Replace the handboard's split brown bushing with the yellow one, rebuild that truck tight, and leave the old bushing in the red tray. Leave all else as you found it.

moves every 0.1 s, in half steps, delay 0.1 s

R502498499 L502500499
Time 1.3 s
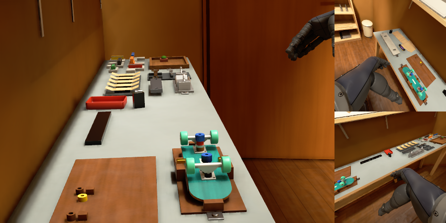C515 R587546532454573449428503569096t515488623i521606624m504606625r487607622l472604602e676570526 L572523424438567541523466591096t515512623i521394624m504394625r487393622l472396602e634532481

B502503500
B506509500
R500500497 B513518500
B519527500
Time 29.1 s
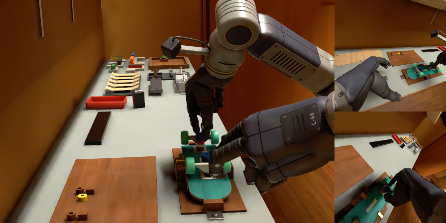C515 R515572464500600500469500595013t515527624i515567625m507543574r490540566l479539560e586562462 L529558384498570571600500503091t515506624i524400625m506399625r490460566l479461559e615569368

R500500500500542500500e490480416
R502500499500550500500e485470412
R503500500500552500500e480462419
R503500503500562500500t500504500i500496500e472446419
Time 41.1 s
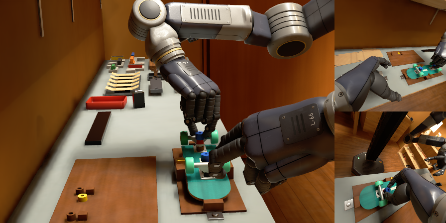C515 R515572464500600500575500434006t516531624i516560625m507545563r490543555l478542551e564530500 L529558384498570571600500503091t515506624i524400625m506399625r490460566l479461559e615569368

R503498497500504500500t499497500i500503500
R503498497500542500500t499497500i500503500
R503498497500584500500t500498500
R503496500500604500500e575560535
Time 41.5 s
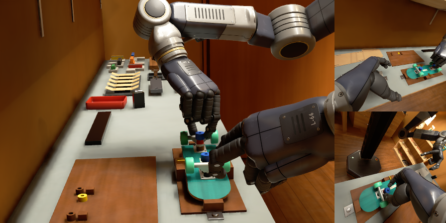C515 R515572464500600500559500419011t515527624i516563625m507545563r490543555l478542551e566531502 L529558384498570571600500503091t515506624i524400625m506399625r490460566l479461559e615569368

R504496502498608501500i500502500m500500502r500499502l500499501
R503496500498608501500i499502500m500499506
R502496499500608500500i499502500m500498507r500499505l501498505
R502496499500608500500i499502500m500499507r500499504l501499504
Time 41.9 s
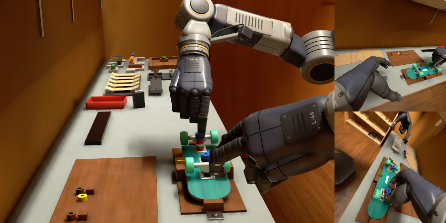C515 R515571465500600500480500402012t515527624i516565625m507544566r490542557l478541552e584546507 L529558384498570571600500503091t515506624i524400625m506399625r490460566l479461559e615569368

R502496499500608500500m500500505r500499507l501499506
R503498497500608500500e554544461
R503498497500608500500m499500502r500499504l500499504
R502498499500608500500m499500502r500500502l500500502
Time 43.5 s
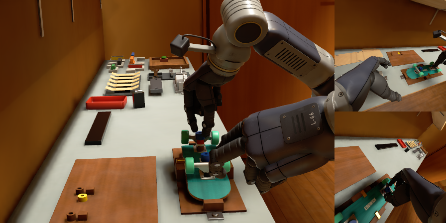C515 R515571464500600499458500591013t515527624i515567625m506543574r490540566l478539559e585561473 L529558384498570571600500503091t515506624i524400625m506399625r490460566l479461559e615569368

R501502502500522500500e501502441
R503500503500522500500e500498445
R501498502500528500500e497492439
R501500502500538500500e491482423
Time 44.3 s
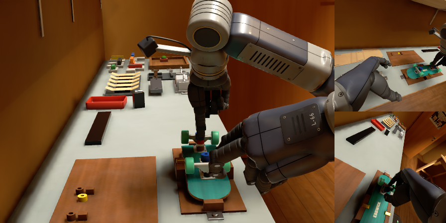C515 R515572465500600500511500599013t515527624i515567625m506543574r490540566l478539559e583556442 L529558384498570571600500503091t515506624i524400625m506399625r490460566l479461559e615569368

R501502502500584500500t500504500e449408417
R504500499500558500500t500503500i500496500e461430449
R503500500500522500500t500503500i500496500
Rt500503500i500501500
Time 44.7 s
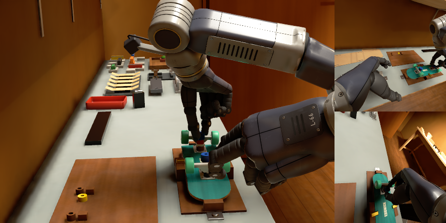C515 R515572464500600500555500583006t515532624i516563626m506543574r490540566l478539559e575540426 L529558384498570571600500503091t515506624i524400625m506399625r490460566l479461559e615569368

Rt500504500
R504500502500496500500t500503499i500495499
R503500500500462500500t501508497i501489497m500500498r500500498l501500498e530508477
R501500502500420500500t501513495i502484495m500500497r500500497e566526464
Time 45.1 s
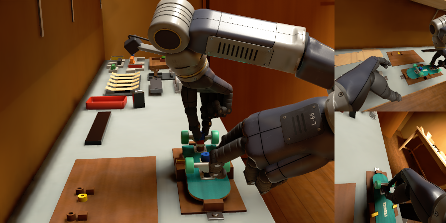C515 R515572464500600500551500586005t515533624i515563625m506543574r490540566l478539559e575540426 L529558384498570571600500503091t515506624i524400625m506399625r490460566l479461559e615569368

R503498500500398500500m500500497l501500497
R503498500501390502500m500500497r500500497
R501498502501390502500m500500497r500500497l501500498
R501498502500392500500m500500497l500500498
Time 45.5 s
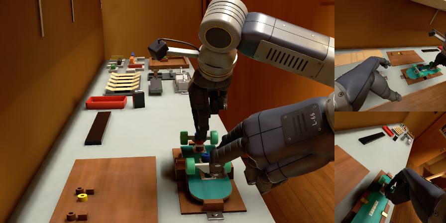C515 R515572464500600500476500597003t516535623i515561625m506544570r490540562l479539556e591550423 L529558384498570571600500503091t515506624i524400625m506399625r490460566l479461559e615569368

R501500502500392500500m500500497r500500497l500500498
R502500499500392500500
R502498499500392500500m500500497r500501497l500501498
R502500499500392500500
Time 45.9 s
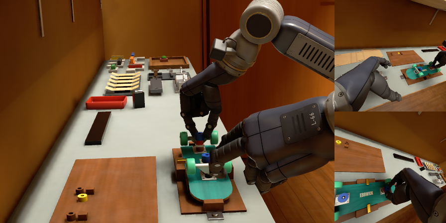C515 R515572464501600500412500548003t516535623i515561625m506544567r490540559l479539554e602561435 L529558384498570571600500503091t515506624i524400625m506399625r490460566l479461559e615569368

R503500500497390500500m500500497l500501498
R502500499497390500500t500511497r499501498
R503500497498392501500e429478519
R503498497500392500500m500501498l500501499
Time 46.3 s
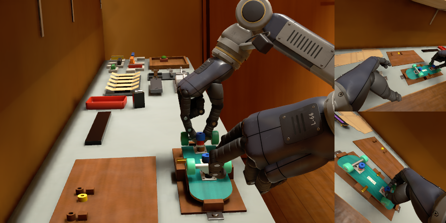C515 R515572465500600500405500468003t515535623i515561625m506544564r490541557l479541552e596563443 L529558384498570571600500503091t515506624i524400625m506399625r490460566l479461559e615569368

R504498499499414498500
R504498499499444498500r500502499
R504500499499458498500
R507500499499460498500
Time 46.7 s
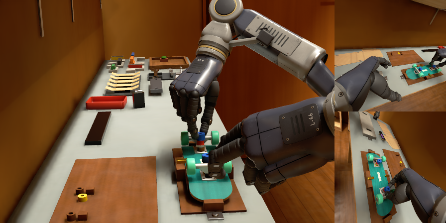C515 R515572464499600500438500422003t514535624i515562625m506545562r490543556l478542551e583558448 L529558384498570571600500503091t515506624i524400625m506399625r490460566l479461559e615569368

R504498499499462498500
R503498500500462497500e486502554
R504498499502462499500e502514591
R506500500499464498500e505508594
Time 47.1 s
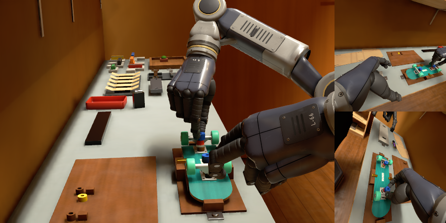C515 R514572464499600500464500407003t514535624i515562625m506545562r490543556l478542551e578556455 L529558384498570571600500503091t515506624i524400625m506399625r490460566l479461559e615569368

R506500500499466498500e498498584
R506500500500464497500e495490573
R506500500500464497500e491484566
R506500500500460497500e487478564
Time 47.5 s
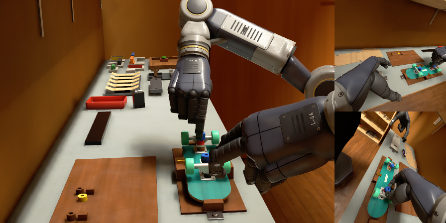C515 R515572464499600500491500400003t513535624i515562625m506545562r490543556l478542551e578557474 L529558384498570571600500503091t515506624i524400625m506399625r490460566l479461559e615569368

R504498499500446500500e476462576
R504498499502432499500t504512496e466444583
R506500500500424497500e458426576
R506500500500416497500e447408564
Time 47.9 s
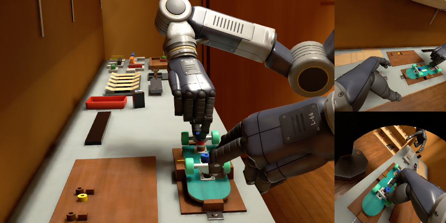C515 R515572464499600500535500406004t513534624i516560625m506545562r490543556l478542551e574549490 L529558384498570571600500503091t515506624i524400625m506399625r490460566l479461559e615569368

R505500503502414499500t503511497i502490497e444398546
R505498506502444499500t501504499i501497499e460426524
R505496506t499500500i500501500e482464510
R504496505502498499500t500498500i500502500
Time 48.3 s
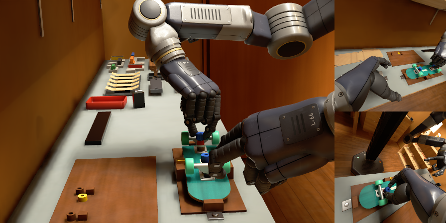C515 R515572463500600500575500434005t513532624i516561625m506545562r490543556l478542551e564530500 L529558384498570571600500503091t515506624i524400625m506399625r490460566l479461559e615569368

R504498505502506499500t500498500i499503500
R503498503500542500500t501497500i500504500
R500498500501584502500i500502500
R501496502501604502500t501497500i500501500m500500502r500499502l500499501e574558534
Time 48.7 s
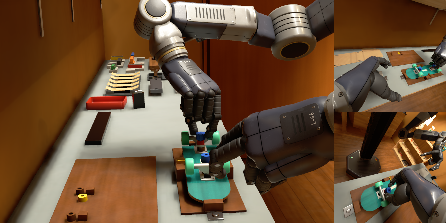C515 R515572464500600500559500419010t513529624i515565625m506545562r490543556l478542551e566531502 L529558384498570571600500503091t515506624i524400625m506399625r490460566l479461559e615569369

R501496502500608500500t501498500i499501500m500498507r500496504l500499503
R503496500500608500500t501499500m500499509r500499505
R502496499500608500500i500501500r500499503
R502496499500608500500t501500500r500500502l500500502e576558484
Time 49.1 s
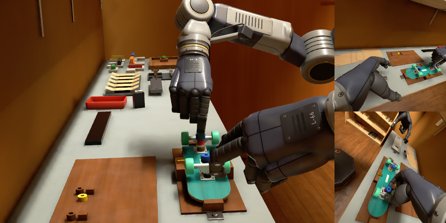C515 R515571465500600501480501402012t514527624i515566625m506543569r490541560l478541554e584545507 L529558384498570571600500503091t515506624i524400625m506399625r490460566l479461559e615569368

R503498497500608500500m500500502r500500502
R502496496498608501500m500500502r500500502
R502496499500608500500m500500502r500500502l501500502
R502498499502608499500m500500502r500500502
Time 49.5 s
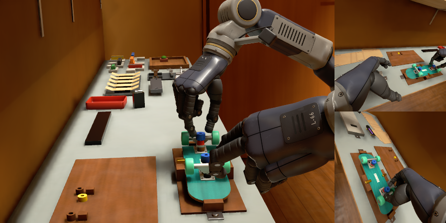C515 R515571464500600499414500449013t515527624i515567625m506543572r490541562l478541555e599558500 L529558384498570571600500503091t515506624i524400625m506399625r490460566l479461559e615569368

R500500497501608502500r500500502
R502502499501608502500r500500502l500500502
R503504497502608499500r500500502e452494475
R502504499502608499500
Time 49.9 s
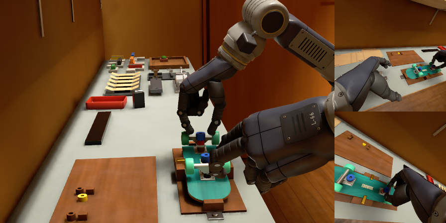C515 R515571464499600499404500529013t515527624i515567625m506543574r490541565l478540558e600563489 L529558384498570571600500503091t515506624i524400625m506399625r490460566l479461559e615569368

R500502500502604499500r500499501l500499501
R502500499502576499500
R503498497502542499500
R502498499502526499500l501499501e480494480
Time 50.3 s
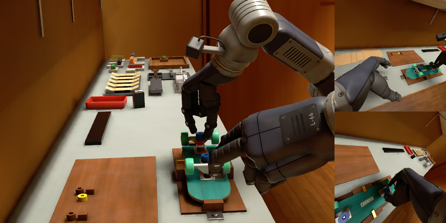C515 R515572464499600500442500582013t515527624i515567625m506543574r490540566l478540559e586559484 L529558384498570571600500503091t515506624i524400625m506399625r490460566l479461559e615569368

R499496498500522500500e494508450
R502498499500522500500e508518421
R504502499502522499500e511516421
R503502500502522499500e506506434
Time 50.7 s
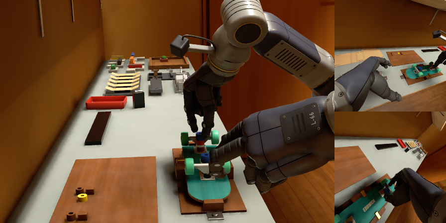C515 R515571464499600500458500591013t515527624i515567625m506543574r490540566l479539560e585561473 L529558384498570571600500503091t515506624i524400625m506399625r490460566l479461559e615569368

R504502502500522500500e501500441
R504500502500522500500e500498445
R501500502500530500500e496492437
R500498500500540500500e492482420
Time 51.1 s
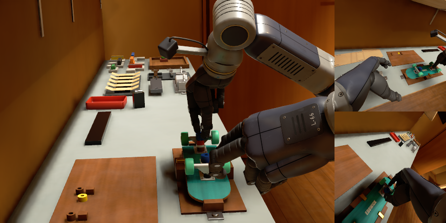C515 R515572464500600500475500597013t515527624i515567625m506543574r490540566l479539560e586562459 L529558384498570571600500503091t515506624i524400625m506399625r490460566l479461559e615569368

R500500500500548500500e488472413
R503502500500552500500e482464418
R504500502500558500500t500505500i500496500e476452420
R503500503500574500500e459428413
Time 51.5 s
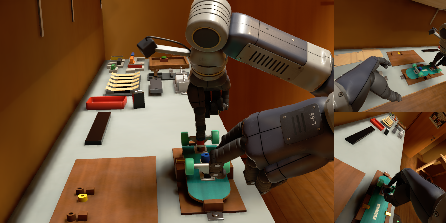C515 R515572464500600500512500599012t515527624i515567625m506543574r490540566l479539560e583556441 L529558384498570571600500503091t515506624i524400625m506399625r490460566l479461559e615569368

R501502502500582500500i500496500e448408418
R502502499502554499500t501499500i500496500e462434453
R503500500502520499500i500496500
Rt501502499i500498499
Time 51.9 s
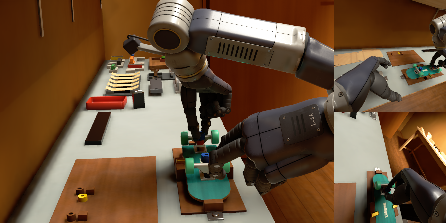C515 R515572464500600500555500583007t515530624i515563626m506543574r490540566l479539560e575540426 L529558384498570571600500503091t515506624i524400625m506399625r490460566l479461559e615569368

Rt501509498i501493498m500500499r500501498l500501498
Rt501515496i502489496m500500497r500500497l501500497
Rt501512497i502490497
R501498502500494500500t501512497i502489497m500500497r500500497l501500497
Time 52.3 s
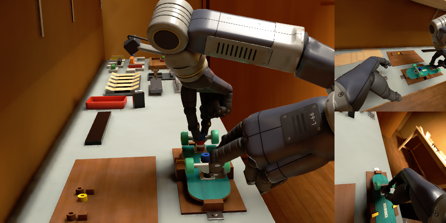C515 R515572464500600500556500583004t515533624i516561625m506543572r490540564l479539558e574540426 L529558384498570571600500503091t515506624i524400625m506399625r490460566l479461559e615569368

R501498502498458501500m500500497r500500497e535508473
R503500500498416501500i501489496m500500497l500500497e571526463
R506500500500396500500t501512496i502487495m500500497r500500497l500500498
R504500502503392500500m500500497l500500498
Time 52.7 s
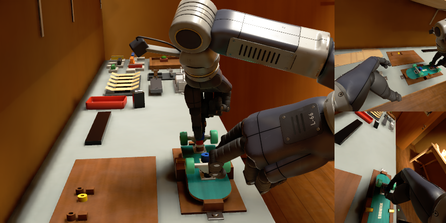C515 R515572464500600499516501599004t517533624i516561625m507543569r490540561l479539555e582543421 L529558384498570571600500503091t515506624i524400625m506399625r490460566l479461559e615569368

R501500502501390502500t499512496m500500497r500501497l500501498
R501500502500390500500m500500497l500501498
R503500500500392500500
R503500500500392500500m500501498r500501499l500501499
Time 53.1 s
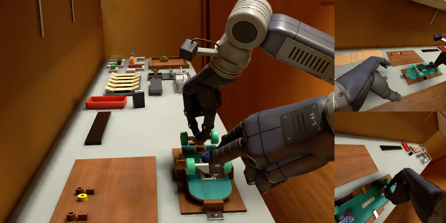C515 R515572464500600500437500578004t516533624i516561625m507543565r490541558l479540552e598557429 L529558384498570571600500503091t515506624i524400625m506399625r490460566l479461559e615569368

R503500500500392500500
R503500500500392500500
R503500500499392498500m500501499r499501499l500501499
R503500500499392498500
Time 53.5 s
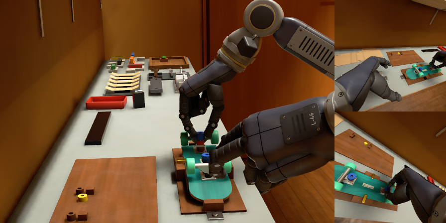C515 R515572464500600501400500507004t516534624i516561625m507544563r490541557l478541552e602563440 L529558384498570571600500503091t515506624i524400625m506399625r490460566l479461559e615569368

R503500500497390500500e425480520
R504500499497394500500
R503500500499418498500
R503498500499446498500
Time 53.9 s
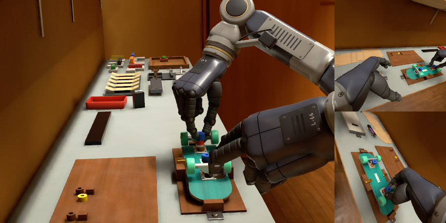C515 R515572464500600500425500433004t515534624i516561625m507545563r490542556l478542551e587559446 L529558384498570571600500503091t515506624i524400625m506399625r490460566l479461559e615569368

R504498499500460500500t500509497i501489496r500501499
R503498500500464500500t500504499i500493498
R501498502500464500500i501494498m500500501r500501500
R501498502500464500500t501503499r500500501l500500501e488502553
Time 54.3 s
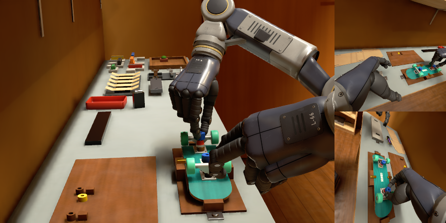C515 R515572464500600500450500413005t515533624i515561625m507545563r490543556l478542551e580556450 L529558384498570571600500503091t515506624i524400625m506399625r490460566l479461559e615569368

R501498502500464500500m500499502l501499501e502514588
R504500502499464498500t500505499r500500501e505510594
R503500500497464500500t500507498i501492498e500500585
R503500500498464501500t500508498i501491498m500500499e495490573
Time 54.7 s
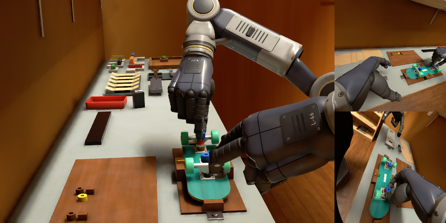C515 R515572464500600500477500403005t515533624i516561625m507544564r490542557l479541552e579558465 L529558384498570571600500503091t515506624i524400625m506399625r490460566l479461559e615569368

R502498499500466500500t501510497i501490497r500500499l500501499e493484565
R502498499500462500500t501511497i501488496e487478564
R502498499500446500500t501512497i502487496m500501499r500501499e478462575
R502498499500432500500t501513496e467444581
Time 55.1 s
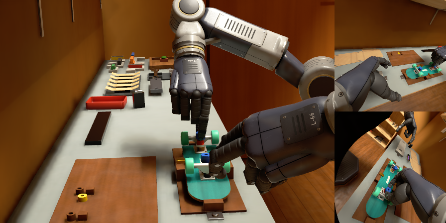C515 R515572464500600500508500400004t515533624i516560625m507544563r490542556l478542551e577554481 L529558384498570571600500503091t515506624i524400625m506399625r490460566l479461559e615569368

R502500499500424500500e459428575
R503500497499416498500e450410562
R504500499499414498500e444400543
R503500500500444500500e463432521
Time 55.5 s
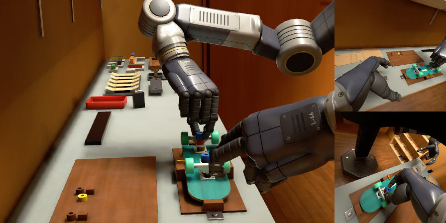C515 R515572464500600500564500423005t515533624i516560625m507545563r490543556l478542551e568539497 L529558384498570571600500503091t515506624i524400625m506399625r490460566l479461559e615569368

R503500500500480500500
Rt502510497i502489496
Rt501506499i501494498
hold
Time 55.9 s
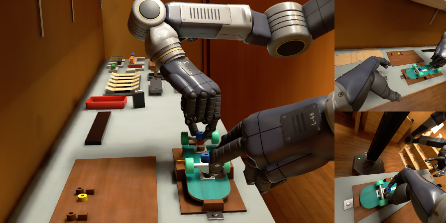C515 R515572464500600500576500435005t515533624i516561625m507545563r490543556l478542551e563530500 L529558384498570571600500503091t515506624i524400625m506399625r490460566l479461559e615569368

R503496500
R503492500
R503490500e498490504
R502488499e497486505
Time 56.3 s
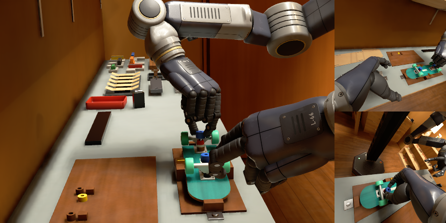C515 R515571464500600500576500435005t515532624i516561625m507545563r490543556l478542551e563530500 L529558384498570571600500503091t515506624i524400625m506399625r490460566l479461559e615569368

R502488499
R502490499t501505498i500495498m500499501r500499501l500499501
Rm500499502
Ri501495499
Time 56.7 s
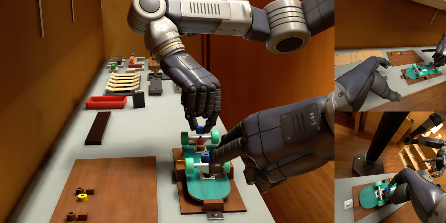C515 R515569464500600500576500435005t516532624i516561625m507545563r490543557l478541551e563528501 L529558384498570571600500503091t515506624i524400625m506399625r490460566l479461559e615569368

Rr500500501l501500501
hold
hold
hold
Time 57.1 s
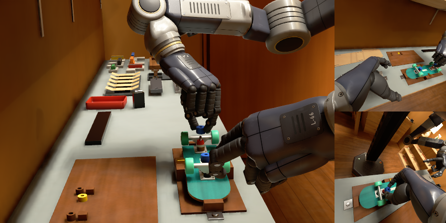C515 R515569464500600500576500435005t516533624i516561625m507544564r490542558l479541552e563528501 L529558384498570571600500503091t515506624i524400625m506399625r490460566l479461559e615569368

hold
R503498497
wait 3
R500488500500502500500
R500480500500506500500e498484510
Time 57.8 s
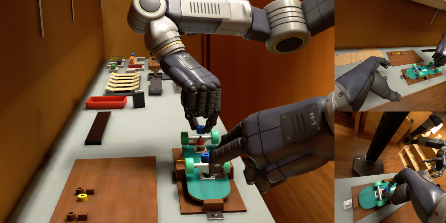C515 R515569464500600500576500435005t516533624i516561625m507544564r490542558l479541552e563528501 L529558384498570571600500503091t515506624i524400625m506399625r490460566l479461559e615569368

R496484498500514500500e499478517
R492494499500520500500e503484516
R487498500498526501500e503488516
R486500499498532501500e507490518
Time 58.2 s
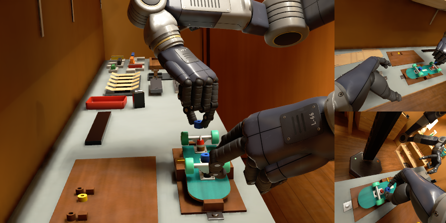C515 R514566464500600500569500428005t516533624i516561625m507544564r490542558l479541552e563525504 L529558384498570571600500503091t515506624i524400625m506399625r490460566l479461559e615569368

R486500499500534500500e509498513
R484498500500536500500e509504511
R483498499500536500500
R485500497500534500500
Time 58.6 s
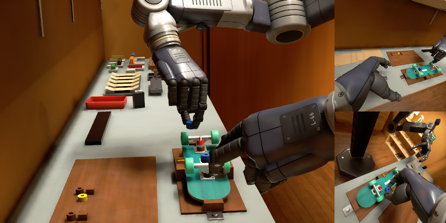C515 R510566464500600500548500412005t516533624i516561625m507544564r490542558l479541552e565524507 L529558384498570571600500503091t515506624i524400625m506399625r490460566l479461559e615569368

R483500499498536501500
R483498499500536503500
R483500499501534502500
R483500499500536500500
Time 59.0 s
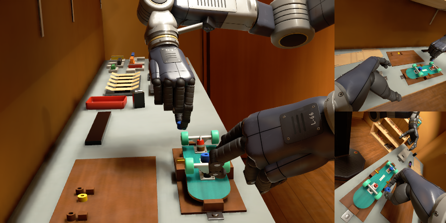C515 R506566464500600500522500402005t516533624i516561625m507544564r490542558l479541552e568527509 L529558384498570571600500503091t515506624i524400625m506399625r490460566l479461559e615569368

R485498497500536500500
R486500499500534500500
R484500500498534501500
R483498499500536503500
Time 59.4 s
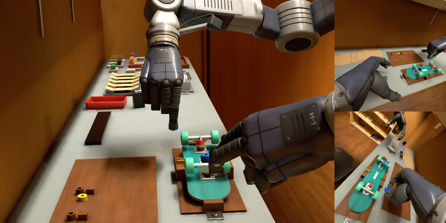C515 R502567464501600500495500400005t516533624i516561625m507544564r490542558l479541552e571530510 L529558384498570571600500503091t515506624i524400625m506399625r490460566l479461559e615569368

R483498499501536502500
R485500497500536500500
R485500497500534500500
R483498499500534500500
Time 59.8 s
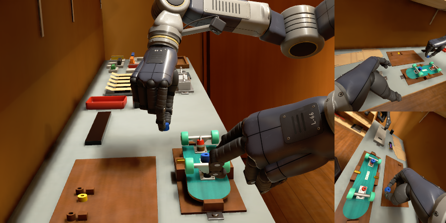C515 R497567464500600500467500406005t516533624i516561625m507544564r490542558l479541552e574533511 L529558384498570571600500503091t515506624i524400625m506399625r490460566l479461559e615569368

R483500499500536500500
R483500499501536502500
R483498499501536502500e505502503
R485498497500536500500e503500503
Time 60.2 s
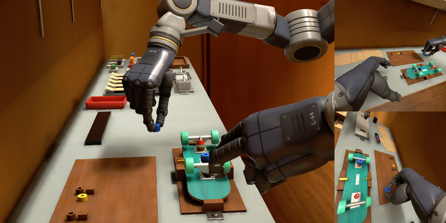C515 R493567464500600500443500418005t516533624i516561625m507544564r490542558l479541552e576535511 L529558384498570571600500503091t515506624i524400625m506399625r490460566l479461559e615569368

R485500497500534500500
R483500499500534500500
R485500497500534500500
R486504499501532502500
